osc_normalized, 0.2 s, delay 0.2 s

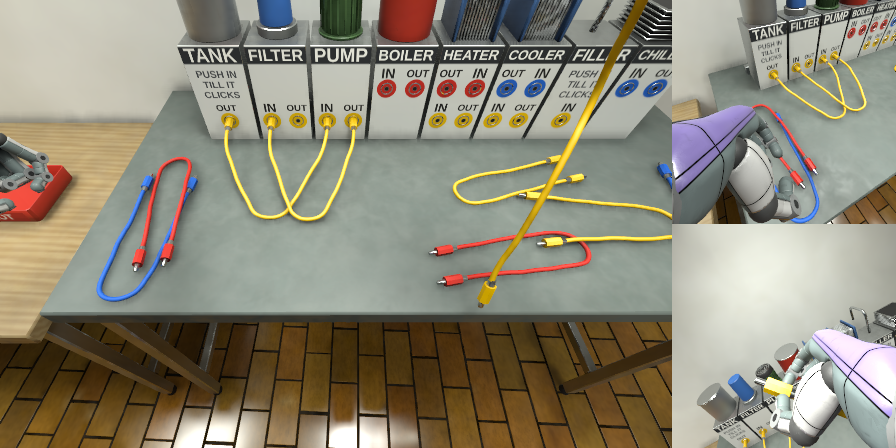R 452 -143 553, 43 75 -50, 87 -50 0, 3, tips 18 33 107, 18 57 109, 7 45 63, -10 43 56. L 418 397 193, -26 -42 -87, -96 17 20, 15, tips 17 -26 106, 17 -68 108, 6 -43 74, -10 -40 66. Base. Head 0 52. Camera 140 -1 502, 62 0 -79, 0 -100 0

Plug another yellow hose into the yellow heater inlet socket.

[0.000, 0.000, 0.000, 0.000, 0.000, 0.000, 1.00, 0.000, 0.000, 0.000, 0.000, 0.000, 0.000, 0.000, 0.000, 0.000, 0.000, 0.000, 0.000, 0.000, 0.000, 0.000, 0.000, 0.000, 0.000, 0.68, 0.000, 0.000, 0.000, 0.000, 0.000, 0.000, 0.000, 0.000, 0.000, 0.000, 0.000, 0.000, 0.251, 0.156, 0.003, 0.000, 0.000]
